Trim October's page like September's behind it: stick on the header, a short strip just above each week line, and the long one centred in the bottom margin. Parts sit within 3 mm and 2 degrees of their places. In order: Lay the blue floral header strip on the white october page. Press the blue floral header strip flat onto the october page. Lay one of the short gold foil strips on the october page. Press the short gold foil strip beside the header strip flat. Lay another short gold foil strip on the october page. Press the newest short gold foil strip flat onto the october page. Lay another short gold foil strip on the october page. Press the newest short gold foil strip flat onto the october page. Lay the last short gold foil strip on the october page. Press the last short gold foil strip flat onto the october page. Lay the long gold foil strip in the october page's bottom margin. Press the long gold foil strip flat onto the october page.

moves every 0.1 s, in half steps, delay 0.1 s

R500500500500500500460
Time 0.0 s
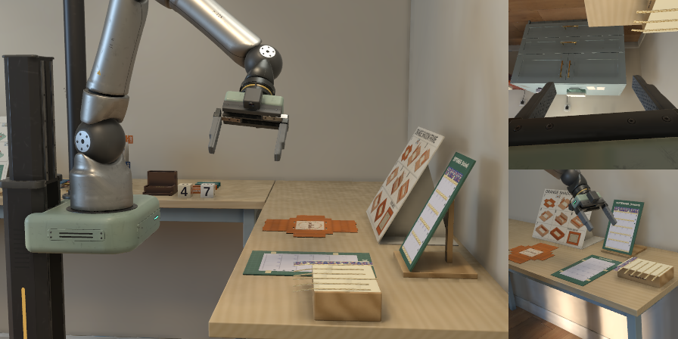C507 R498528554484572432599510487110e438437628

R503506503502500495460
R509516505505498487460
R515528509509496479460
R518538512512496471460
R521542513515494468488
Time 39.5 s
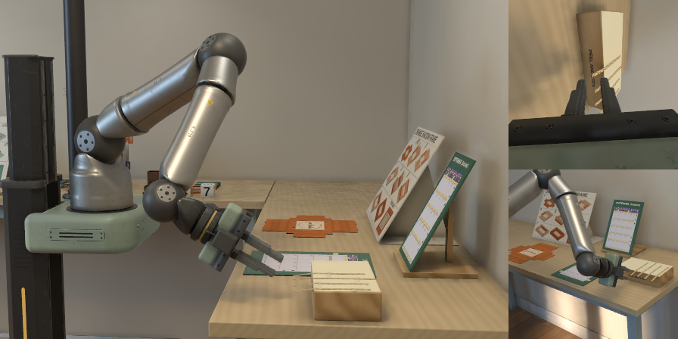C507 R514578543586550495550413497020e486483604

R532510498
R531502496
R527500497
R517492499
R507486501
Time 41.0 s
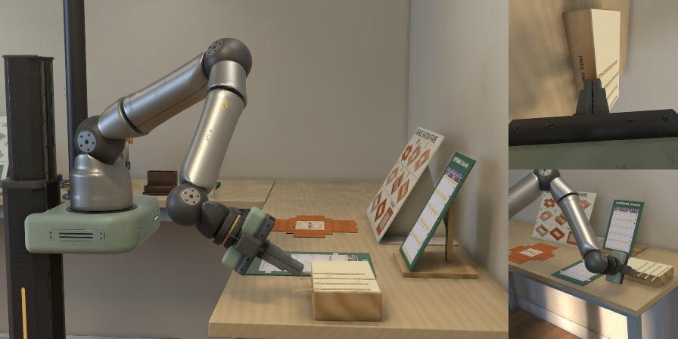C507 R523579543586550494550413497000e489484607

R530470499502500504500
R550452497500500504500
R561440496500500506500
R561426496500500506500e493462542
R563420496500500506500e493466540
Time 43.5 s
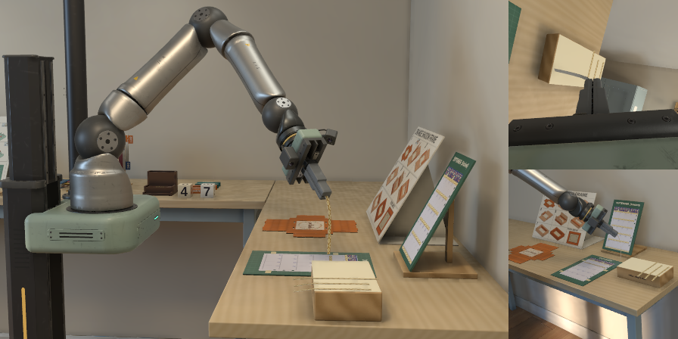C507 R536549570530563428524422442000e474461673

R486508534501536502500
R489516537501538502500
R495530541500536500500
R498544542500532500500e525536518
R500550543500526500500e528538515
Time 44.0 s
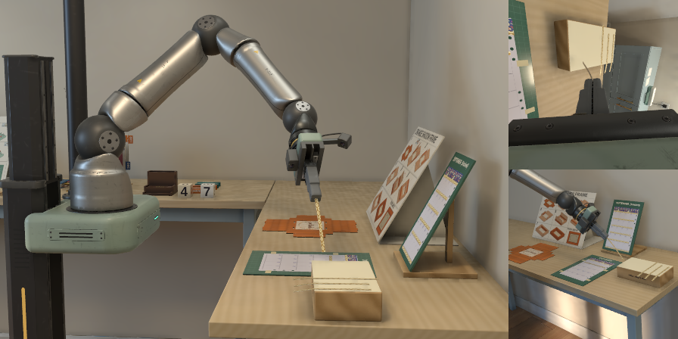C507 R533553579506564423505423436000e476466679

R503548540502522499500e524538516
R506538545501516502500
R505528548501508502500
R505522550
R506520545
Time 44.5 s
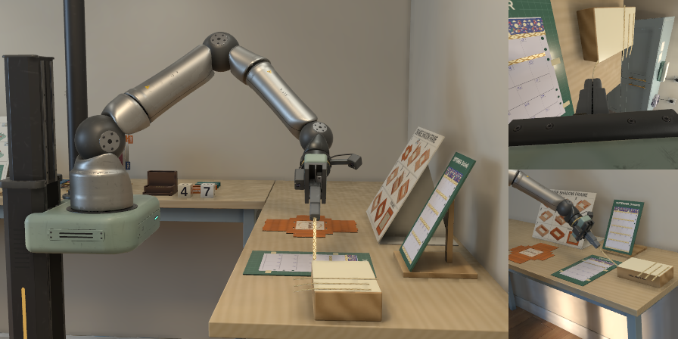C507 R533564591492564424494423436000e481475684

R506518541
R503516533
R501510519
hold
hold
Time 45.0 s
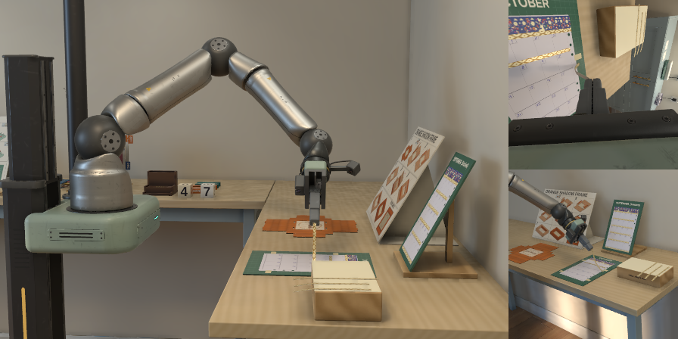C507 R534569601492564424494423436000e480478689

hold
R502506510
R503512523
R505520533
R504524535
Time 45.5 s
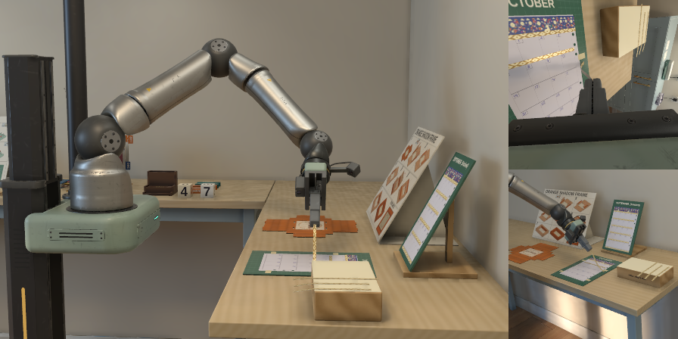C507 R535571604492564424494423436000e480480691

R504526535
R503528533
R503530529
R503530527
R503528523
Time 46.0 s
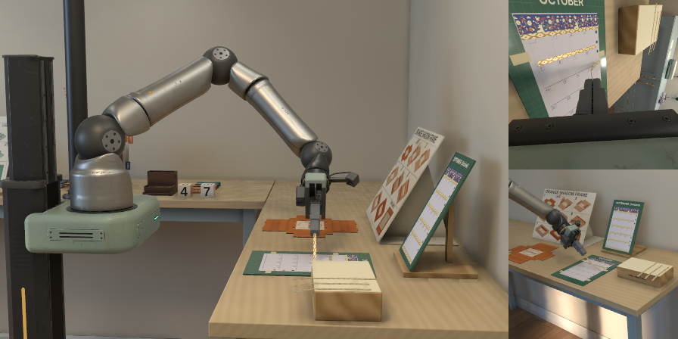C507 R536578613492564424494423436000e480484695

R501524519
R501524517
R502524514
R503520512
R500516506
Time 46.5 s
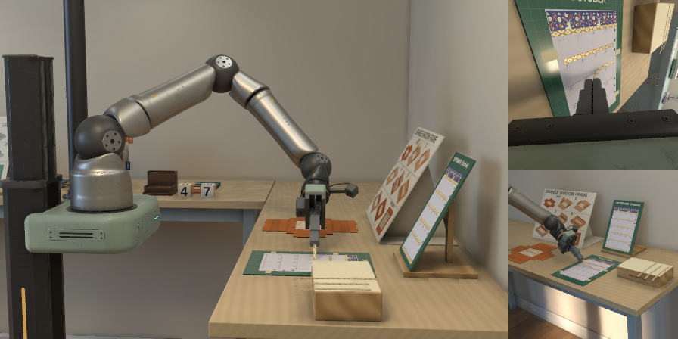C507 R536585618492564424494423436000e481490698

R501512502
R500510500
hold
hold
hold
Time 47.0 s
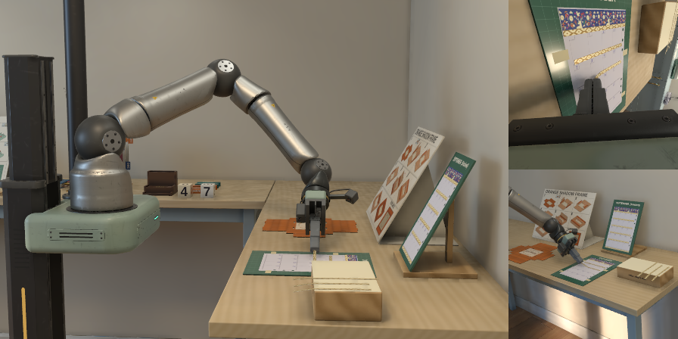C507 R536588619492564424494423436000e482491698

R500500500500500500513
hold
hold
hold
R501500502
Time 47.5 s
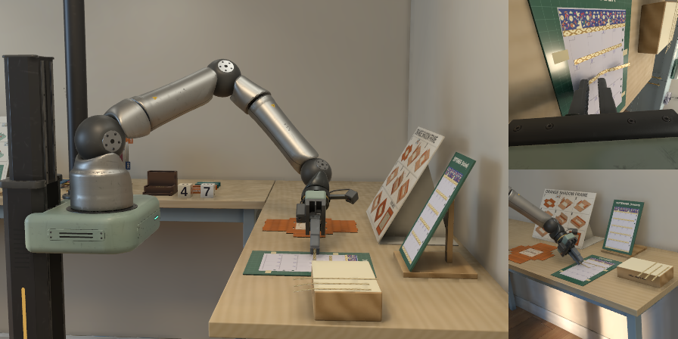C507 R536588619492564424494423436013e482491698

R501500508
R502500514
R501498519
R502496516
R501490508
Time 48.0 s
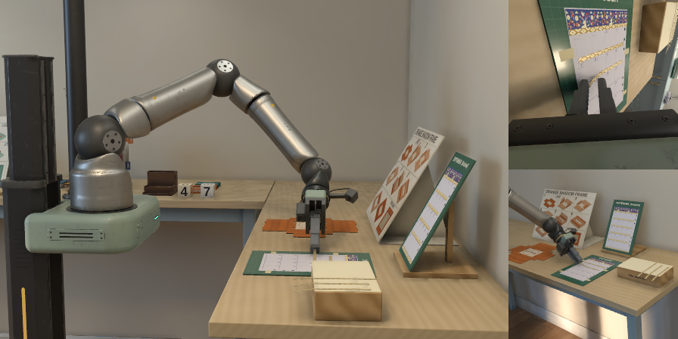C507 R536588622492564424494423436013e481491699

R501490502
hold
hold
hold
R498502484491500499500
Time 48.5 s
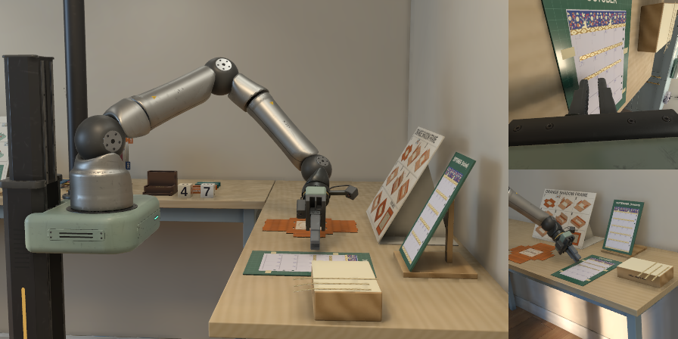C507 R537586623492564424494423436013e480490699

R497506471486500502500
R498514479490500502500
R499518492
R499506498
R498492496
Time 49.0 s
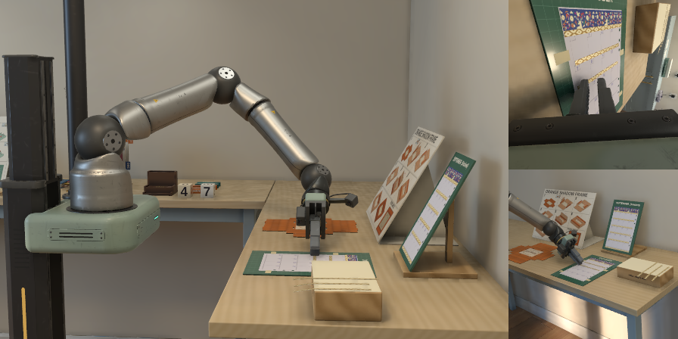C507 R536588619492559419494419442012e481496701

R498492484
R497498471
R498508475
R499512492
R500502500
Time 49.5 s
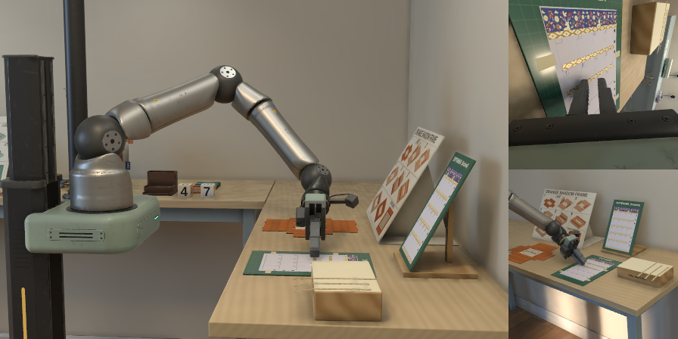C507 R536588614492559420494419442012e483496700

R499494498
R498492484
R497498471
R499508477
R499512492
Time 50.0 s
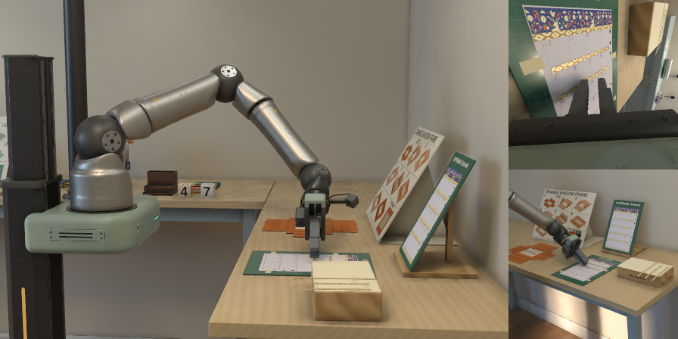C507 R535588610492559420494419441013e484495698

R500502500
R501492497
R499492483
R496498469
R496508476
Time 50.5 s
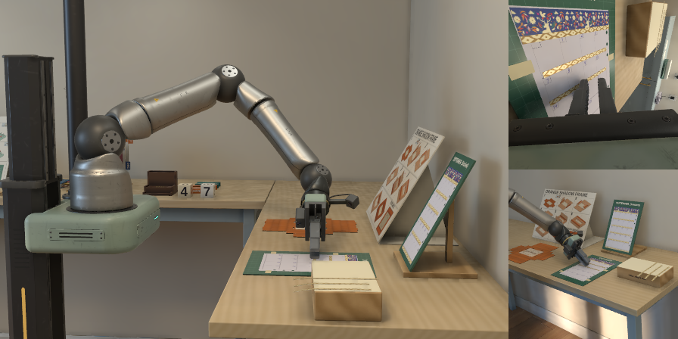C507 R535587607492559420494419441013e484495697

R499512492
R500502500
R501492497
R499492483
R497498471
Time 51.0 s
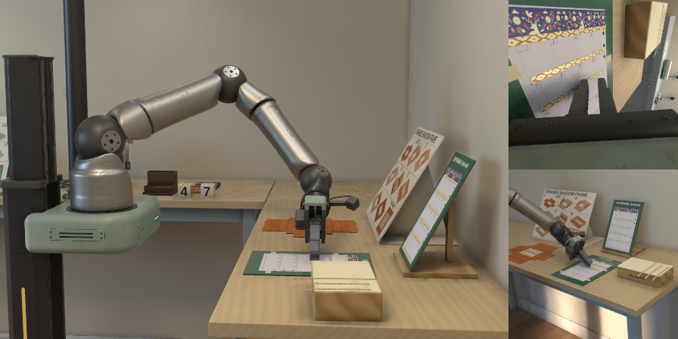C507 R535587603492559420494419441013e486495695

R497508477
R499512492
R500502500
R501494497
R499494483
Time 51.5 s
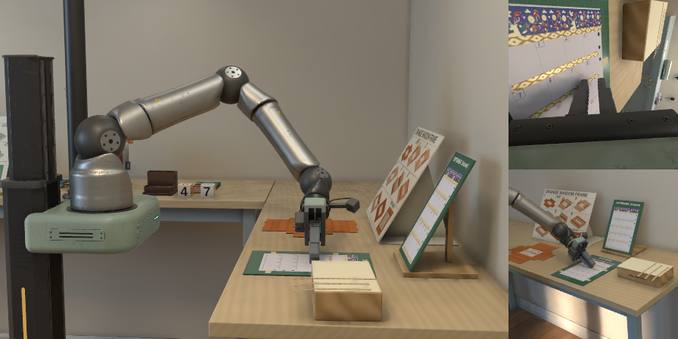C507 R534588600492559420494419441013e487496694

R496498469
R496508476
R500512494
R501502502
R501492497
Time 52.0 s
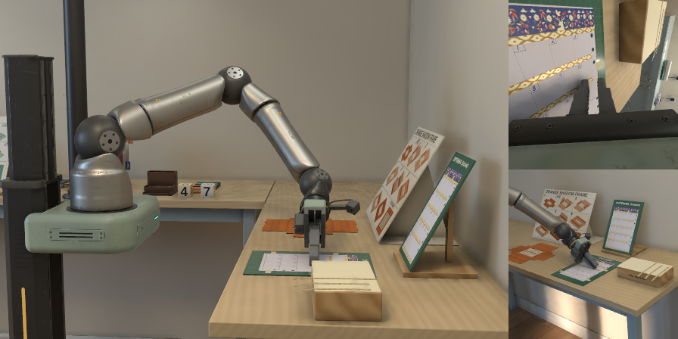C507 R534588596492559419494419442012e489496691

R499492483
R496498469
R497508477
R500512494
R500508500
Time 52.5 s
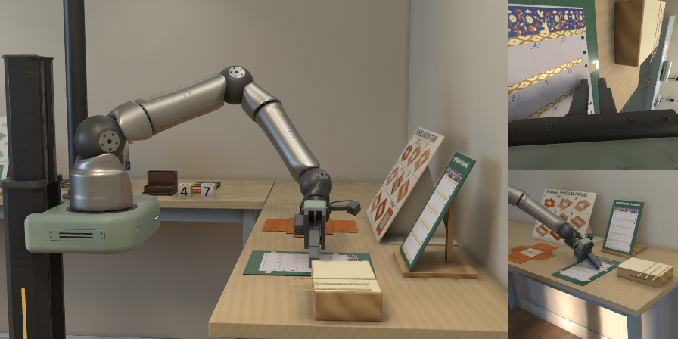C507 R533588591492559420494419441012e490496689

hold
hold
R499486498502496499500
R498466494502492499500
R495442489504480500500
R496434484507470501500
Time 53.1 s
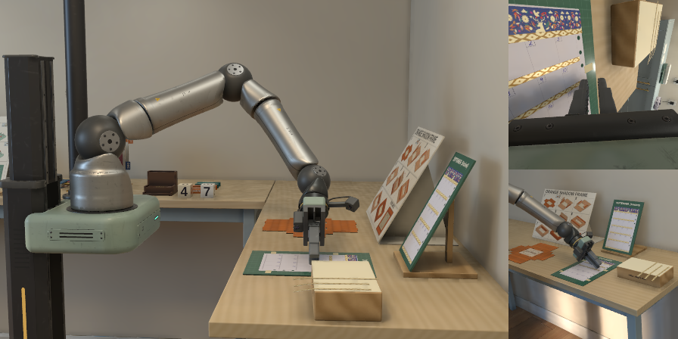C507 R533584591496560420497420441013e487489689

R490440476509466501500
R487456469507464501500
R484474461504464500500
R483486453504464500500
R481496447504464500500
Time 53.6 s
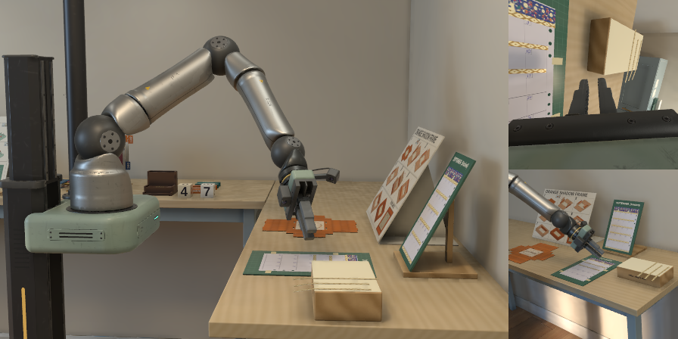C507 R530571583519564426516424438013e481477686

R479500444503464501500
R480502446500464500500
R480504446500464500500e536526461
R480504446499464498500
R479502444498464496500
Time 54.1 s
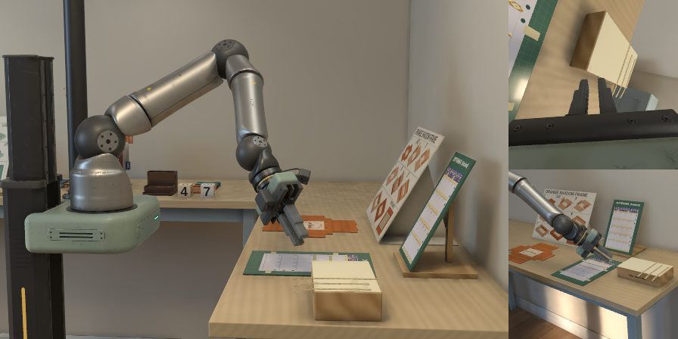C507 R524571567544566439539425447013e490482675

R478502446498464496500
R480502446497464497500
R480502446496464495500
R481502447498464494500
R480502446497464493500e519532388
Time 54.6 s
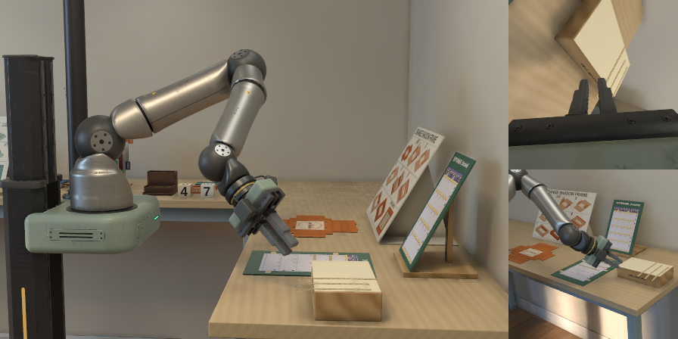C507 R518572552564563456552422465013e499489650

R480502446496464491500e514538386
R481502447496464491500
R481502447496464491500
R481502447497466488500
R481502449499468487500
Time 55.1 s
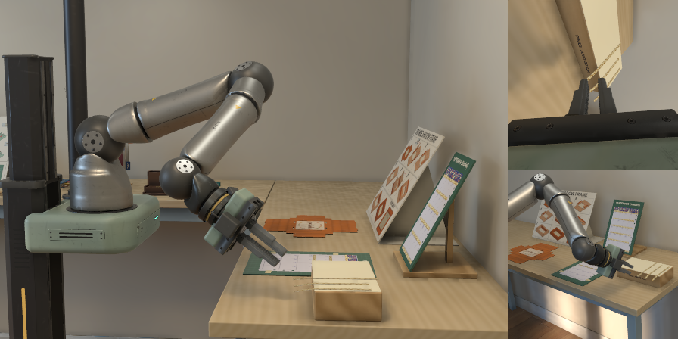C507 R513573538579557476554418484013e500496625

R482502456498472490500
R486502467500478494500
R494500485500488496500
R498500494e499510492
hold
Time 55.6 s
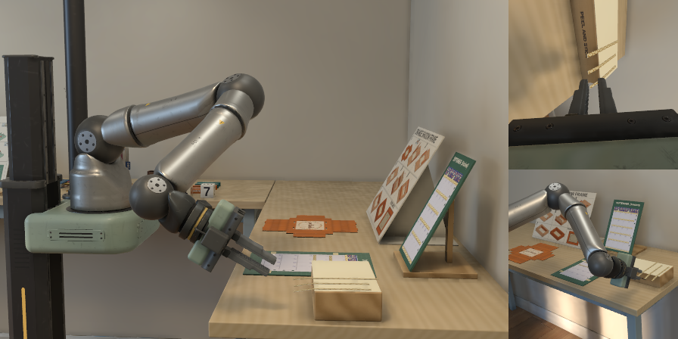C507 R510573528587550495550413497013e495503603

R500500500
R503502501500500500507
R509514501
R516526498
R525532498
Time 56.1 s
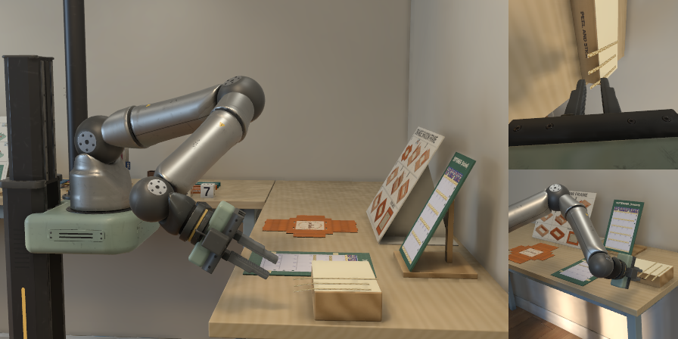C507 R510574528587550495550413497020e496504604

R532530498
R534522499
R532510498
R532502498
R527498497
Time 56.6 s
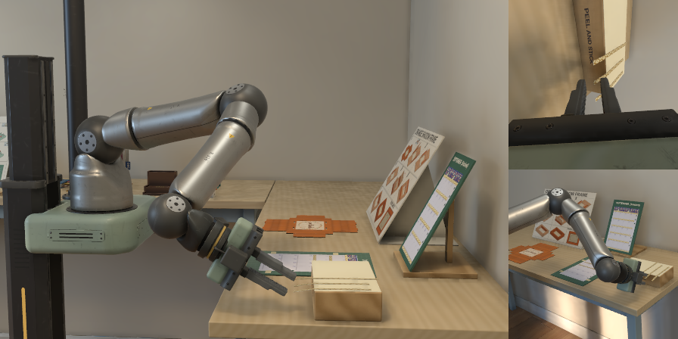C507 R518581528587550495550413497020e497508604

R517492499
R506486500
R499490498
hold
R500500500
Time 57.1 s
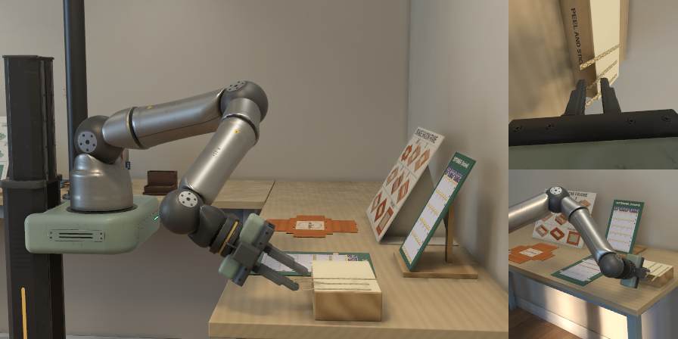C507 R522579527587550495550413497020e497506606

hold
R500500500500500500480
hold
hold
hold
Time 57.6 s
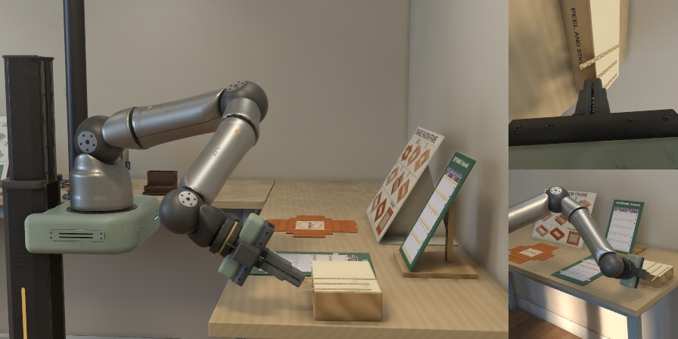C507 R522579527587550495550413497000e497506606

R502498499
R514486498499500503500e505498513
R532470498500500504500
R550452497500500506500
R561436496500500506500
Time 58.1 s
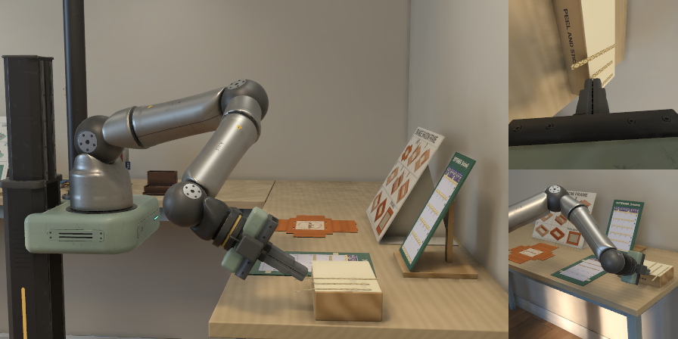C507 R525575527586551495551414497000e498505608

R563420496500500506500
R566418497500500506500e500466530
R564420497500502506500e501472528
R556426501500504504500e498470527
R536446513498514496500e501470545
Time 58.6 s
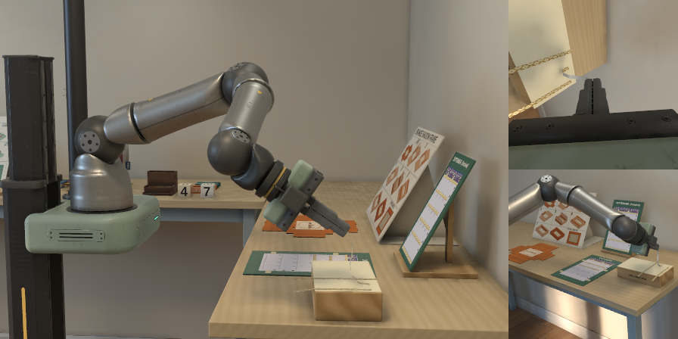C507 R542555526582557495557418496000e498496616

R508470531498526490500e507472569
R492488542497532486500
R482498544496534484500
R480504545497534486500
R478504546495534489500
